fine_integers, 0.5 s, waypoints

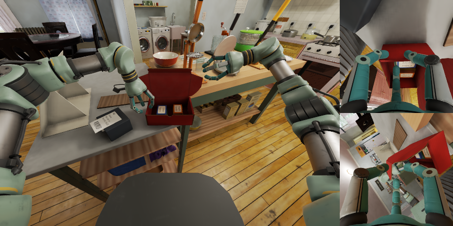R 645 -173 1070, 15 91 -39, -87 -6 -48, 40, tips 0 -28 147, 24 14 146, -24 14 147. L 547 126 929, 0 -21 -98, 88 46 -10, 41, tips 0 28 146, 25 -14 147, -25 -15 146. Base. Head 0 42. Camera 110 -1 1285, 74 0 -67, 0 -100 0
64497,-17342,107017,-16724,11225,5552,3976,0,-2774,14663,2431,1363,14635,-2433,1390,14654,54696,12580,92855,15473,25913,-2769,4082,0,2824,14645,2455,-1409,14667,-2469,-1459,14640,0,0,0,4,7337

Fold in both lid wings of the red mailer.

65150,-18501,106593,-20084,10024,3741,3929,0,-2780,14661,2421,1359,14644,-2448,1388,14649,55754,15755,98712,20550,19734,-1934,4076,0,2892,14664,2471,-1418,14648,-2432,-1450,14630,1,-5,1,10,7336
